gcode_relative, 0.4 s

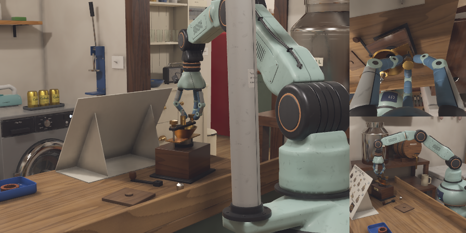R 637 -70 191, 1 0 -100, -33 -94 0, 27, tips 0 -21 145, 19 12 146, -18 11 146. Base. Camera -766 710 457, 88 -45 -17, -46 -89 -1

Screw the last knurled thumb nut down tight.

G91 G1 X0.0 Y0.0 Z0.0 A0.0 B0.5 C48.8 S30.2
M100 (thumb) 0.0 -2.3 1.1
M100 (index) 1.2 -0.2 0.1
M100 (middle) -2.2 0.2 0.1
